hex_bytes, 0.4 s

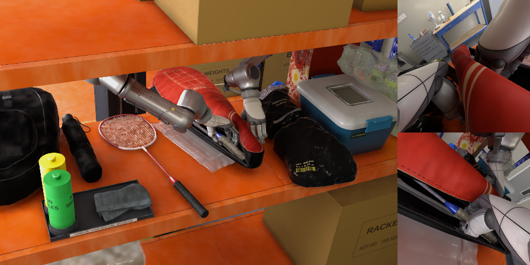R 130 1028 1480, 13 99 -9, 88 -7 46, 24, tips 21 59 126, 24 101 138, 5 98 138, -11 103 132. L 235 1019 1518, -6 100 -3, -38 1 92, 80, tips 10 -1 134, 22 -96 136, 6 -99 135, -11 -93 132. Base. Camera 1064, 3 55 83, 100 -5 0

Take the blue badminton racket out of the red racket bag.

8278777F87F080880FCB180583C7F17FC7CD8077F87E18087FF7DA7FA80080080080080080039E800800800800800800800800800800800800800800800
